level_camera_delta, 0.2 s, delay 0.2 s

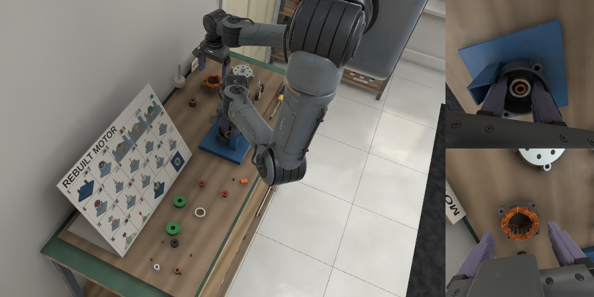R 28 992 1162, 0 100 0, 85 0 -52, 87. L 87 1030 901, 0 100 0, -62 -1 78, 40. Base. Camera 1087, 5 78 63, 100 -6 0

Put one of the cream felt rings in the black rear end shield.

R500500500 L500495500500500500506 B500500500
